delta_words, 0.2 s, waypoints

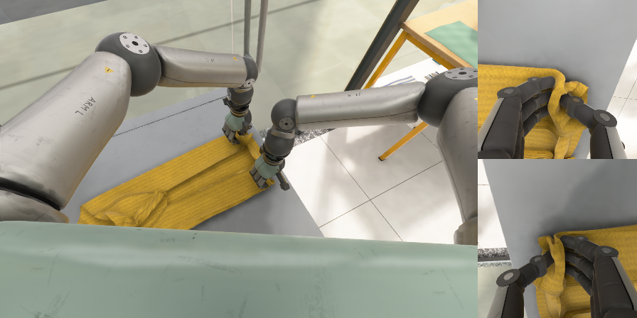R 93 694 291, -4 100 -1, -88 -4 -47, 7, tips 0 -12 142, 23 12 145, 0 14 145, -23 12 145. L -5 694 468, -4 100 0, 88 3 48, 5, tips 0 10 142, 23 -12 145, 0 -13 145, -23 -12 145. Base. Head 3 62. Camera 714, 0 88 47, 100 0 0

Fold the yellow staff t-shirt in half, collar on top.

R left 2 down 2 near 1 tipaway 0 close 7t500505498i500497500m500496499r500498500 L left 2 down 2 near 1 tipright 1 close 5t500496499i500501499m500504499r500501499 B500500500
